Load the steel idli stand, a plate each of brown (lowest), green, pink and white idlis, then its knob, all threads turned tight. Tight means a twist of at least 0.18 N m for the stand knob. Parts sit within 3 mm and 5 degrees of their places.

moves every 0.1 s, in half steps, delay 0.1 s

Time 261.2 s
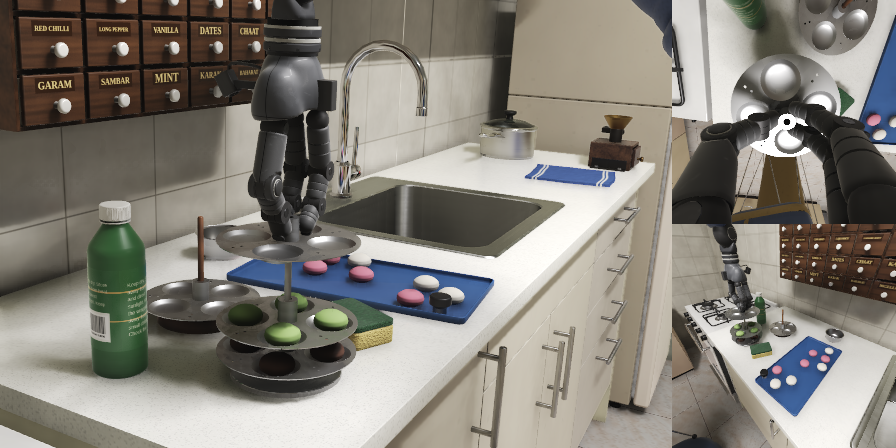C515 R491553455499600502537498593009t500484676i515515678m485515677e554430536

R503552497e472534507
R501546499e478530507
R503534497e482522505
R503522497e487518505
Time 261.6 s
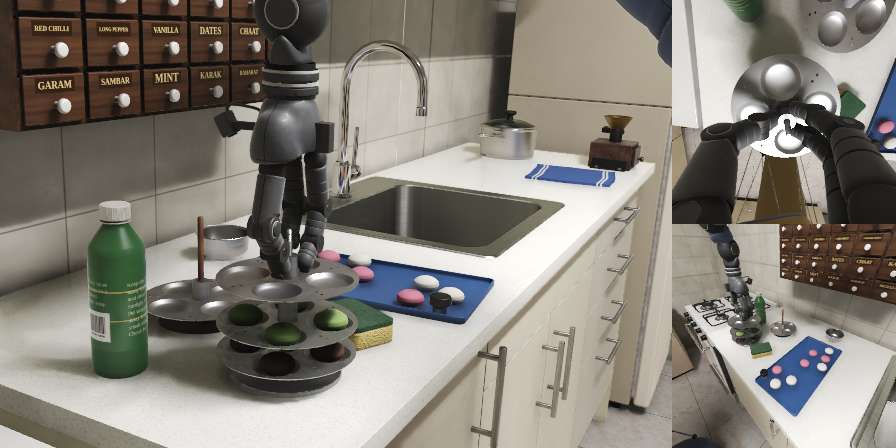C515 R491564455499600503537498593009t500484676i515515678m485515677e549435537

R503514497
R503508497
hold
hold
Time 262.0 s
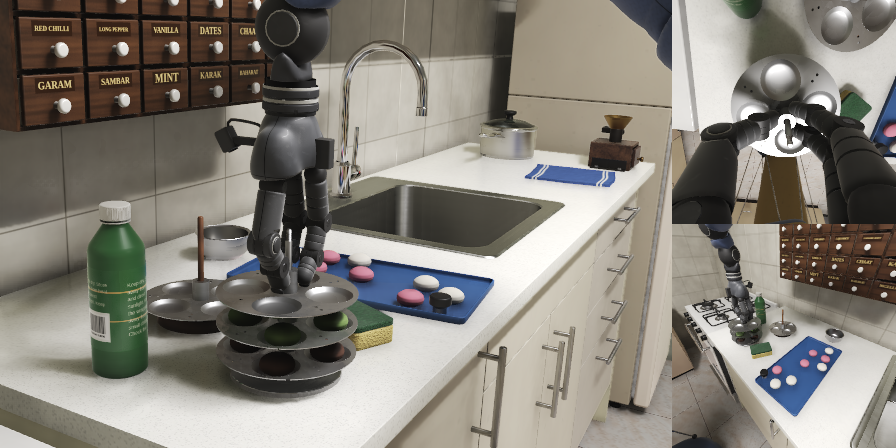C515 R491567455499600502537498593009t500484676i515515678m485515677e547437537

Rt500509497i500491497m500493498
Rt500503499i500497499m500498499
Rt500499500i500501500m500501500
Rt500498500i500502500m500502500
Rt500497500i500503500m500503500
Rt500496500i500504500m500504500
Rt500488500i500514499m500513500
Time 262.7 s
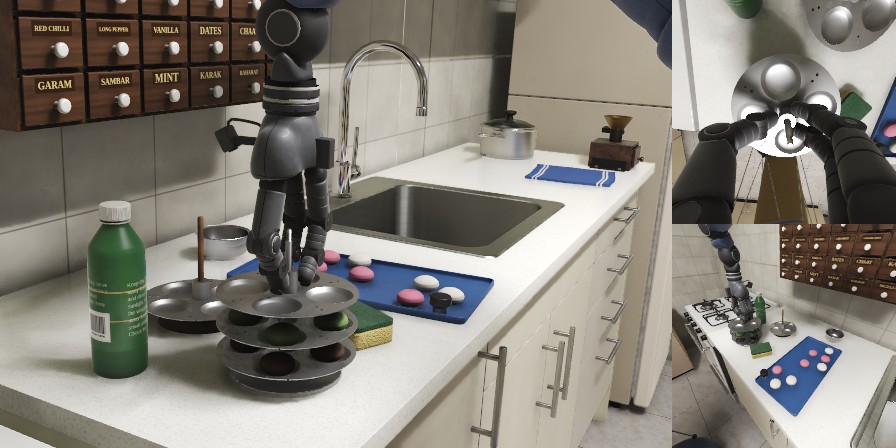C515 R491567455499600502537498593015t500481676i515518678m485518678e547437537

Rt500488500i500514499m500513500
Ri500509500m500509500
hold
hold
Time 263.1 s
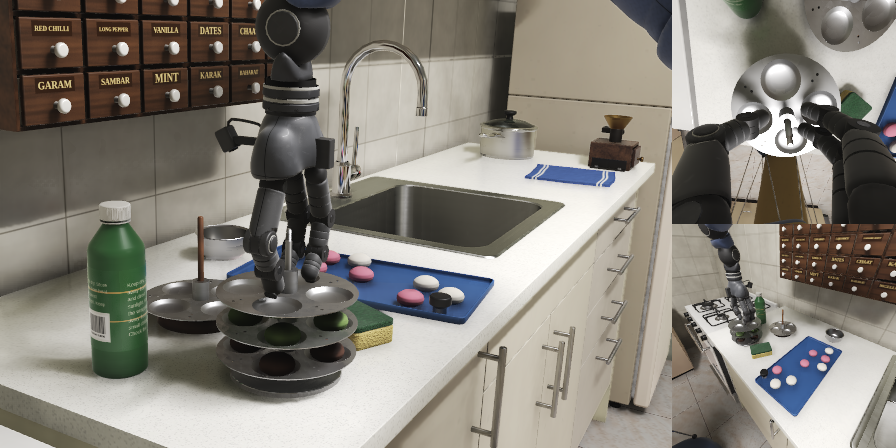C515 R491567455499600502537498593040t500468676i515531678m485531678e547437537

hold
Rt500499500
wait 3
R501494499
R501474499
R501448499
R503418497e536468502
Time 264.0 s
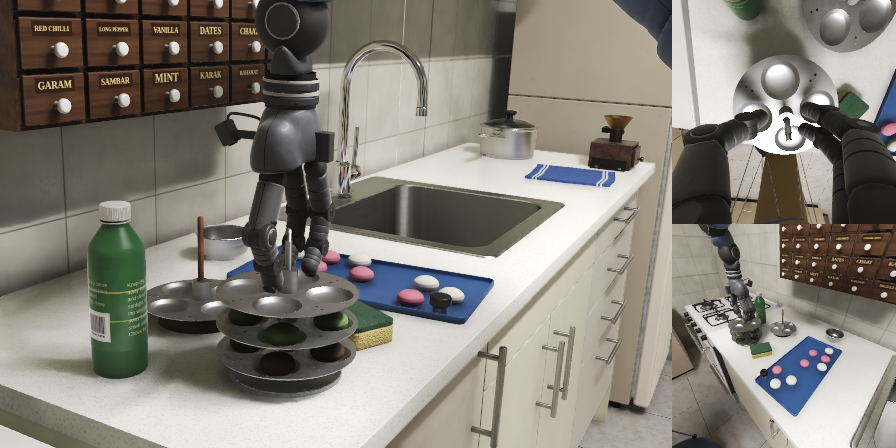C515 R491564455499600502537498593042t500467676i515531678m485531678e548436537

R504402504e543466506
R512416535500502500500e557478527
R519442568500504500500e568498550
R527476595500508500500e570520569
